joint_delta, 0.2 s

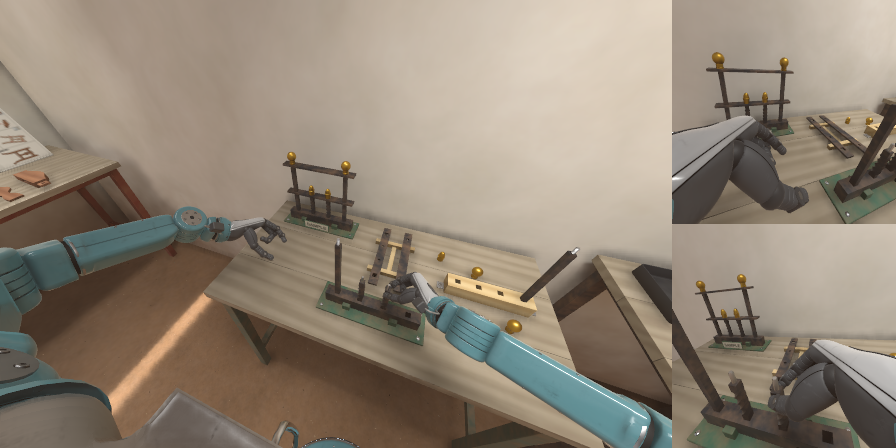R joints 51 32 -79 101 10 -36 110, 490 12 131, 5 73 -68, 100 -6 0, 2, tips 16 33 124, 16 56 126, 7 45 63. L joints 29 73 -43 90 126 -31 -8, 485 344 177, 0 -71 -71, -100 0 0, 36, tips 15 -11 124, 15 -82 125, 6 -43 75. Torso joints 333. Base. Head 21 42. Camera 137 30 656, 70 26 -67, 35 -94 0

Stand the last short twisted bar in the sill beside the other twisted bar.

R499502500501500501500498t499500500i500499500m500500500 L500500500500500500500499t500500500i500500500m500500500
